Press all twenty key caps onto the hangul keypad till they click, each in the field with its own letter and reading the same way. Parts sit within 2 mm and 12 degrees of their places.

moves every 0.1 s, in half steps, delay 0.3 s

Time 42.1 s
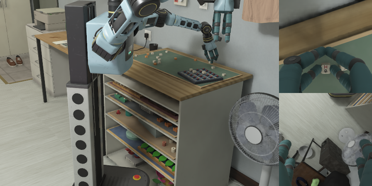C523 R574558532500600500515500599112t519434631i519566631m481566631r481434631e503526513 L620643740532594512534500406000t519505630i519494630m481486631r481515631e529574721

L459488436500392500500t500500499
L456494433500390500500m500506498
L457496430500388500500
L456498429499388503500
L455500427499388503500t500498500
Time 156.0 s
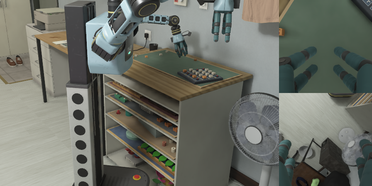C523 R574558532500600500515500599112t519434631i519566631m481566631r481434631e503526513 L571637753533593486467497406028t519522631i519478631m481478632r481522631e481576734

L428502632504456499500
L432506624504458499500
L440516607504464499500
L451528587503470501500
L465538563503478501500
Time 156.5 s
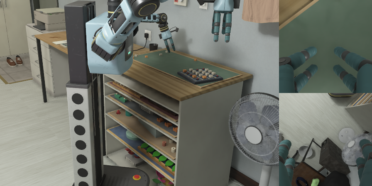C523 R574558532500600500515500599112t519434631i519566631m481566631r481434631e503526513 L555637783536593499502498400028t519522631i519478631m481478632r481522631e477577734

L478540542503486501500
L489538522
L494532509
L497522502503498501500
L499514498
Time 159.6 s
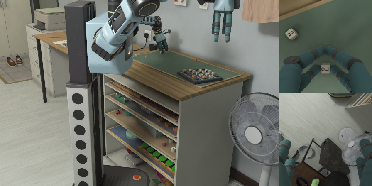C523 R574558532500600500515500599112t519434631i519566631m481566631r481434631e503526513 L546644800532594510529500404000t519505632i519492632m481484631r481516631e482577734

L579494375499428498500e524488503
L580498372499428498500e547498504
L578498373499428498500e567506505
L575500373499428498500e586510502
L575498373499426498500
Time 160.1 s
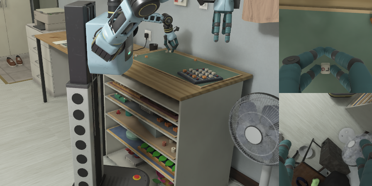C523 R574558532500600500515500599112t519434631i519566631m481566631r481434631e504526514 L561637778524594523568501427000t519504631i519491631m481485631r481515631e478572734

L576498370499426498500
L576498370500426500500t500498499
L576498370500428500500i500503499
L572498372500430500500
L567498379500434500500
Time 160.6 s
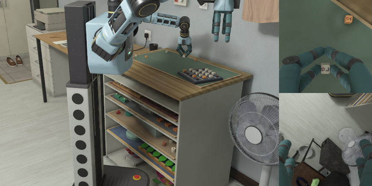C523 R574558532500600500515500599112t519434631i519566631m481566631r481434631e503526513 L578637751509594533596500473000t519504631i519491631m481485631r481515631e497574734

L558498394500442500500e605508440
L546500412502452499500
L535512437501466497500
L522526458499478498500
L510524479499488498500
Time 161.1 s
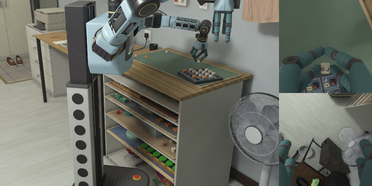C523 R574558532500600500515500599112t519434631i519566631m481566631r481434631e503526513 L594637724491594533597501524000t519504631i519491631m481485631r481515631e524578724

L503514491
hold
hold
hold
L496504501500504500500
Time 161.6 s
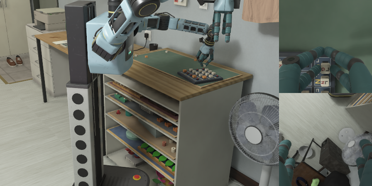C523 R574558532500600500515500599112t519434631i519566631m481566631r481434631e503526513 L599641715486594531591500541000t519504631i519491631m481485631r481515631e533580717

L496508501500508500500
L496514501
L497514499
L497510499
hold
hold
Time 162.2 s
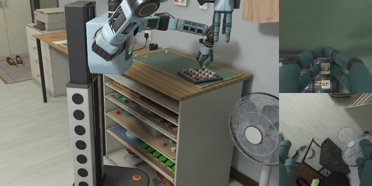C523 R574558532500600500515500599112t519434631i519566631m481566631r481434631e503526513 L599643715487594531593500538000t519504631i519491631m481485631r481515631e532580718

hold
hold
hold
L497498499503500501500t500500499i500502499m500504499r500496499
Lt500508500i500495499m500500499r500500499
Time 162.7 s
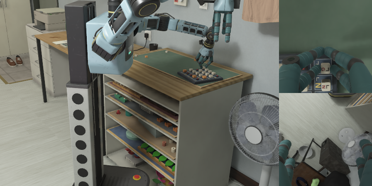C523 R574558532500600500515500599112t519434631i519566631m481566631r481434631e503526513 L599644715487594531593500537000t519504631i519491631m481485631r481515631e532581718

Lt500516500i500488500m500495500r500505500
L497498499500500500500t500517501i500486501m500493500r500506500
L497496499497500499500m500493500r500506500
L497492499m500496500
L496482498i500498500r500502500
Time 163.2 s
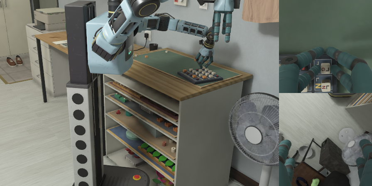C523 R574558532500600500515500599112t519434631i519566631m481566631r481434631e503526513 L599644715487594532593500537007t519511631i519488630m481484631r481517631e532581717

L492474496
L479478490t500499500
L468488485
L469502487
L480512492
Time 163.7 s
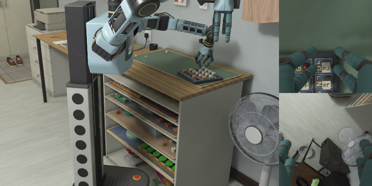C523 R574558532500600500515500599112t519434631i519566631m481566631r481434631e503526513 L598642715487594531593500537029t519523631i519478631m481478631r481522631e532580718

L492520496
L496522498
L497522499
Lr500500501
hold
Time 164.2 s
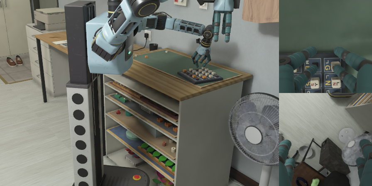C523 R574558532500600500515500599112t519434631i519566631m481566631r481434631e503526513 L594642713488594531593500537028t519522631i519478631m481478631r481522631e529580721

Lr500499502
Lr500500503
L497514499
L496502498
L494486502r500501503
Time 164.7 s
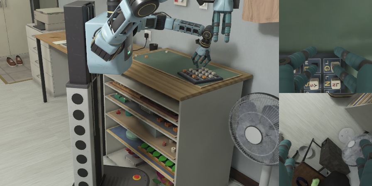C523 R574558532500600500515500599112t519434631i519566631m481566631r481434631e504526513 L594643713489594531592498538028t519522631i519478631m481478631r481522629e528580721

L482472512501498504500r500500503
L464462529502492503500
L436468549501486502500r500500499
L413482567501480502500r500500498
L397494583499476503500
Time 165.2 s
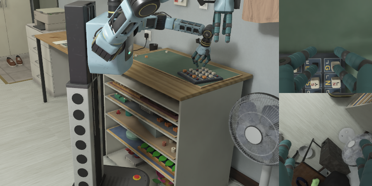C523 R575558532500600500515500599112t519434631i519566631m481566631r481434631e503526513 L593641713488594531593499538028t519522631i519478631m481478631r481522632e528579721

L390498590499472503500
L385500594501472502500
L383498595501470502500
L380498594500470500500e394484522
L380498594501470502500
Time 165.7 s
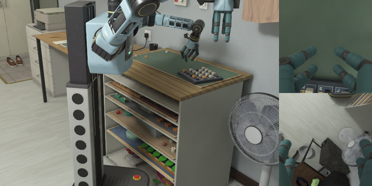C523 R574558532500600500515500599112t519434631i519566631m481566631r481434631e503526513 L575637728483594529586500551028t519522631i519478631m481478631r481522631e511576730

L382498593501472502500
L385498594501472502500
L385498594501472502500e415490493
L385498594501472502500
L382500593501472502500
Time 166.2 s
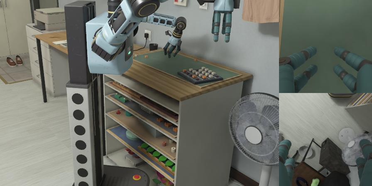C523 R574558532500600500515500599112t519434631i519566631m481566631r481434631e503526513 L549637749476594525572500569028t519522631i519478631m481478631r481522631e487572734

L382500593501470502500
L384498592501470502500
L385498594501472502500e462496487
L387500590501474502500e472502490
L394506585503474501500e481508494
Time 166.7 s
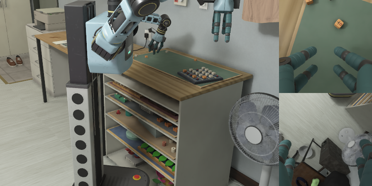C523 R574558532500600500515500599112t519434631i519566631m481566631r481434631e503526513 L524637770471594519556500583028t519522631i519478631m481478631r481522631e470569732

L409518572503478501500e494510499
L424530559503482501500
L447538543503488501500
L466540528501492502500
L483538514
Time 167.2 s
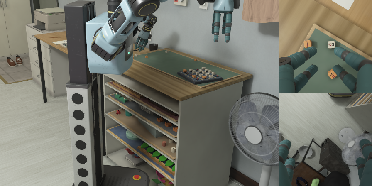C523 R574558532500600500515500599112t519434631i519566631m481566631r481434631e503526513 L500639789467594513538501593028t519522631i519478631m481478631r481522631e464570730

L493532505
L497524499502500499500
L499514498
L499508498
L499502498
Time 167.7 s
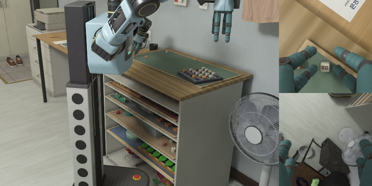C523 R574558532500600500515500599112t519434631i519566631m481566631r481434631e504526513 L492647796466593511532501595028t519522631i519478631m481478631r481522631e467573731

hold
hold
L499498498499500498500t500494500i500505500m500505500r500495500
L498498497499500496500
Lt500494500i500505500r500495500
Lt500494500i500505500m500505500r500495500
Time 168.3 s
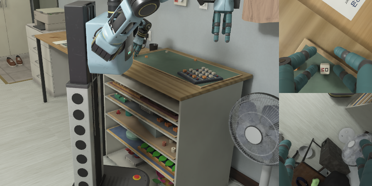C523 R574558532500600500515500599112t519434631i519566631m481566631r481434631e503526513 L492649796466593511532500595028t519522631i519478631m481478631r481522631e467573731

Lt500494500i500505500m500504500r500495500
Lt500494500i500505500m500504500r500495500
Lt500494500i500505500m500499500r500499500
L499498498t500494500i500505500m500499500
L499488498t500495500i500505500
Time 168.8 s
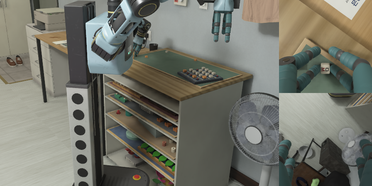C523 R574558532500600500515500599112t519434631i519566631m481566631r481434631e503526513 L492649795468594511532500595010t519512631i519485631m481484631r481516631e466573731

L501474497i500505500m500501500
L513456484500502500500i500505500e488492496
L531446467500506500500t500498499i500502499m500502499r500497499
L555446443500512500500t500491496i500512494m500513495r500486495
L576452423500516500500t500495498i500505497m500506498r500494498
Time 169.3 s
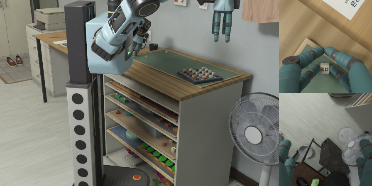C523 R574558532500600500515500599112t519434631i519566631m481566631r481434631e504526513 L492647795468594511532500595000t519505632i519491632m481483631r481516631e466572731

L595468405498520501500e506488501
L606484396498520501500i500504498e519498506
L610496392498522501500e528504510
L612498391499522498500e543504514
L611500390499524498500t500498498e555510516
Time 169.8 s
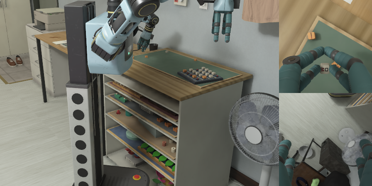C523 R574558532500600500515500599112t519434631i519566631m481566631r481434631e504526513 L508637781469594515542500591000t519504631i519492631m481484631r481514631e463569730

L613498389499522498500i500504498e565514516
L613500389497522499500
L613500389497522499500
L613500389497524499500
L613498389499524498500
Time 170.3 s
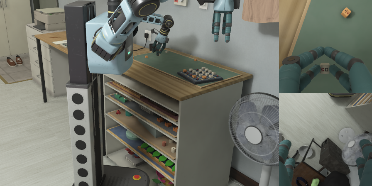C523 R574558532500600500515500599112t519434631i519566631m481566631r481434631e503526513 L533637758472594520557499582000t519504631i519492631m481484631r481514631e473570733

L611498390499524498500
L611498390499522498500
L609498391499522498500t500498499
L611498390499524498500
L611498390499524498500
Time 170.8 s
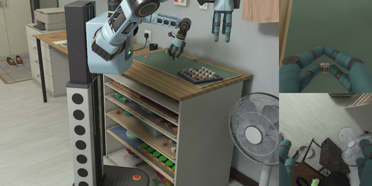C523 R574558532500600500515500599112t519434631i519566631m481566631r481434631e503526513 L558637734475594524570500571000t519504630i519492631m481484631r481514631e495573734

L611498390499524498500
L611498390501522497500e619510426
L611498390501522497500
L607498395501522497500
L602498401501522497500
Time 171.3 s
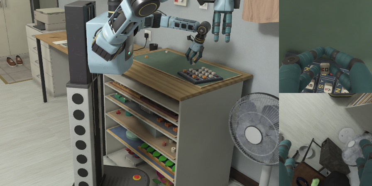C523 R574558532500600500515500599112t519434631i519566631m481566631r481434631e503526513 L584637711479594528582501558000t519505630i519492631m481484631r481514631e521578726

L588498413501520497500
L572500428501516497500
L551514450501512497500
L532526468
L517524486i500503498
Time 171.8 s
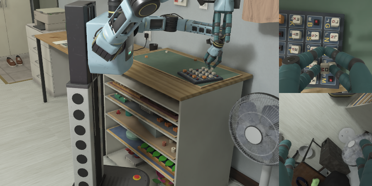C523 R574558532500600500515500599112t519434631i519566631m481566631r481434631e503526513 L606637689484594531590501544000t519505630i519492631m481484631r481514631e544580705

L507514495499502498500
L500504500
Li500503499
hold
hold
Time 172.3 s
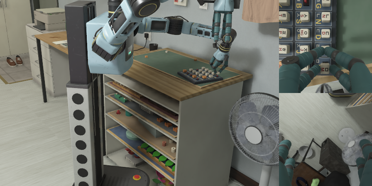C523 R574558532500600500515500599112t519434631i519566631m481566631r481434631e503526513 L613641683486594531591500541000t519505630i519491630m481484631r481514631e549581695

hold
hold
L497498502
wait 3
L498506501
L500512500500502500500
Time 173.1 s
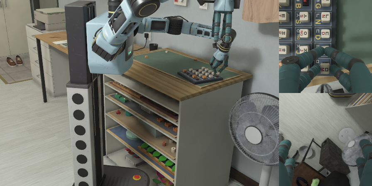C523 R574558532500600500515500599112t519434631i519566631m481566631r481434631e503526513 L613641683486594531591500540000t519504630i519491630m481484631r481514631e549581695

L499516498
L499514498
L497510499
hold
hold
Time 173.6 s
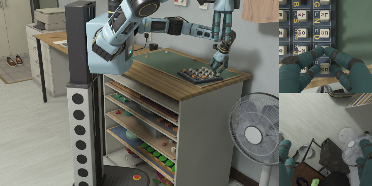C523 R574558532500600500515500599112t519434631i519566631m481566631r481434631e503526513 L613643684486594531592500540000t519504630i519491630m481484631r481514631e549582695

hold
L497498499503500501500
Lt500503500i500499500m500502499r500498499
Lt500512501i500491501m500498500r500504500
L497498499499500498500t500518501i500486501m500494500r500507500
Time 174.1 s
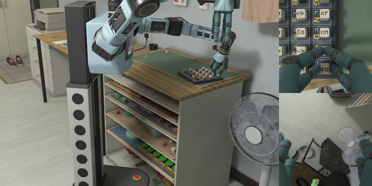C523 R574558532500600500515500599112t519434631i519566631m481566631r481434631e503526513 L613644684486594531592500540000t519504630i519491630m481484631r481514631e549583695

L497496499r500507500
L496492501
L496482501
L492474498499500503500
L480476492497500507500t500499500i500500499
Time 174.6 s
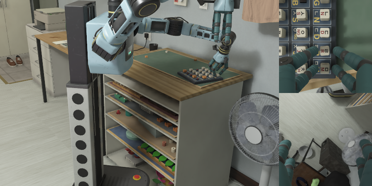C523 R574558532500600500515500599112t519434631i519566631m481566631r481434631e503526513 L613644683487594532592500540026t519521631i519479631m481479631r481520631e549582695

L468488485496500508500i500501500
L469502487497500507500
L480512492
L491520497
L494522499
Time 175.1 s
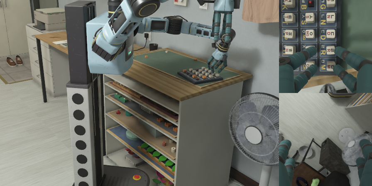C523 R574558532500600500515500599112t519434631i519566631m481566631r481434631e503526513 L609641682484594530592503539028t519522631i519478631m481478631r481522631e549581697

L496522501
L497520499499500503500
hold
Lr500500502
hold
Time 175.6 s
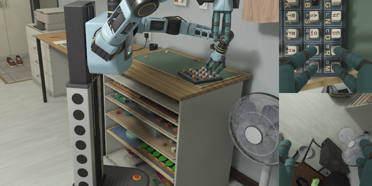C523 R573558532500600500515500599112t519434631i519566631m481566631r481434631e503526513 L608642681484594530592503540027t519522631i519478631m481478631r481522630e548582698

L496516501
L496504501r500500503
L495490503
L495474521501506504500r500500503
L493464546499512503500
L488468581500520500500r500500499
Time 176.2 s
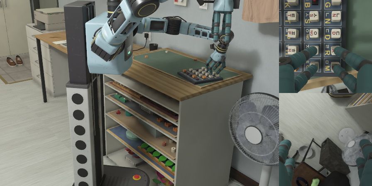C523 R574558532500600500515500599112t519434631i519566631m481566631r481434631e503526513 L608642681484594530592503540027t519522631i519478631m481478631r481522631e548582698

L486482609502528499500
L485494634502534499500
L487498647502538499500
L486500653502538499500
L484498654503540498500
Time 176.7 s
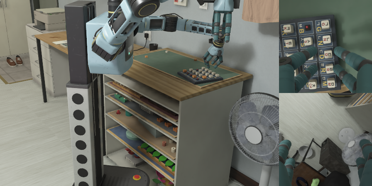C523 R574558532500600500515500599112t519434631i519566631m481566631r481434631e503526513 L606637696487594532596504527027t519522631i519478631m481478631r481522632e543580706

L482498653503540498500
L482498653502540496500
L483498652502540496500
L483498652502540496500
L484500647502538496500
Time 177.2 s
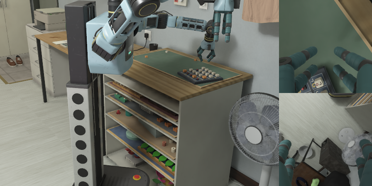C523 R574558532500600500515500599112t519434631i519566631m481566631r481434631e503526513 L604637730498594534600503498027t519522631i519478631m481478631r481522631e530578720

L486504638502536496500
L488516620502532496500
L489528597502526496500
L492538569502518496500
L495542545502512499500
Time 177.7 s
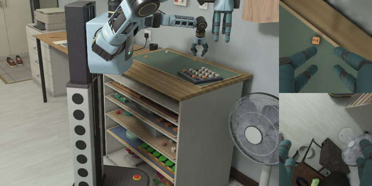C523 R574558532500600500515500599112t519434631i519566631m481566631r481434631e503526513 L601638762510594533595501469027t519522631i519478631m481478631r481522631e521578726

L498538521502506499500
L498532508
L499524498
L499516498
hold
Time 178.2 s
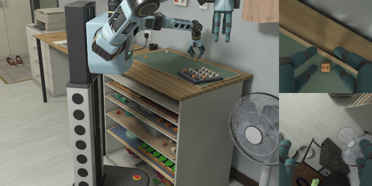C523 R574558532500600500515500599112t519434631i519566631m481566631r481434631e503526513 L600646775514594532591500459027t519522631i519478631m481478631r481522631e524581724

hold
L496498498
L496498498
hold
hold
hold
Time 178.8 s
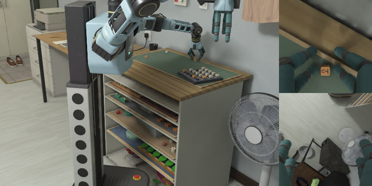C523 R574558532500600500515500599112t519434631i519566631m481566631r481434631e503526513 L600649775515593533591500459027t519522631i519478631m481478631r481522631e525582723

L498498497
L497496495
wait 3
L498498497497500499500t500494500i500506500m500505500r500495500
L499498496496500501500
Lt500494500r500495500
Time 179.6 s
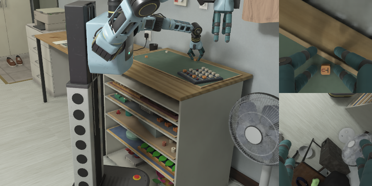C523 R574558532500600500515500599112t519434631i519566631m481566631r481434631e503526513 L600649775515593533591500459027t519522631i519478631m481478631r481522631e524582723

L498498497t500494500i500506500m500505500r500495500
Lt500494500i500506500m500504500r500495500
Lt500494500i500506500m500504500r500495500
Lt500494500i500506500m500499500r500499500
L499496498t500494500i500506500
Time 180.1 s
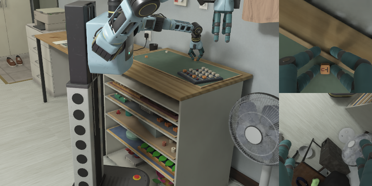C523 R574558532500600500515500599112t519434631i519566631m481566631r481434631e503526513 L600650775514594531591500459012t519514631i519485631m481483631r481516631e525582723

L499486498t500495500i500506500
L497474495t500497498i500505498m500507498r500493498
L491456477500494500500t500489494i500517490m500521492r500479491
L484444455500488500500t500494496i500510494m500513496r500487495
L477442424500480500500t500499499i500503498m500505498r500494498
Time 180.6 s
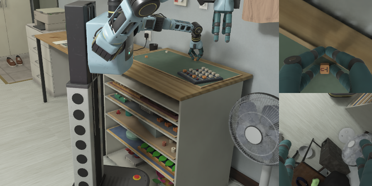C523 R574558532500600500515500599112t519434631i519566631m481566631r481434631e503526513 L600649775514594531591500459000t519506632i519492632m481482631r481515632e525582723

L469450398500472500500i500502499
L463468375500466500500i500502499
L460484360498462501500t500499499
L458496354498460501500
L457500353498460501500
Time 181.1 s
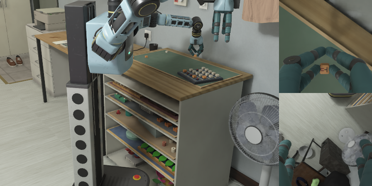C523 R574558532500600500515500599112t519434631i519566631m481566631r481434631e503526513 L596638761511594533596499471000t519506630i519493631m481484631r481514631e516578728

L456500351499460503500
L456500351499460503500e528498491
L457500350497458502500t500498500i500503499e540498484
L457498350497458502500
L459498356498460501500
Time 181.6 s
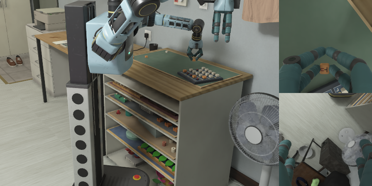C523 R574558532500600500515500599112t519434631i519566631m481566631r481434631e503526513 L587637729501594535600499500000t519507630i519493630m481484631r481514631e512577730

L459498363499464503500t500498499
L464500381499468503500
L471504401497474502500
L477516428498480501500
L484528453498486501500
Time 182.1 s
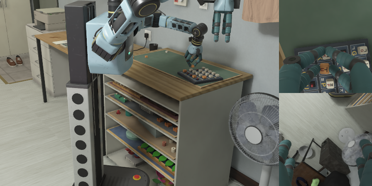C523 R574558532500600500515500599112t519434631i519566631m481566631r481434631e503526513 L579637698491594534596499529000t519506630i519493631m481484631r481514631e521577726

L489526474
hold
hold
L499500498
hold
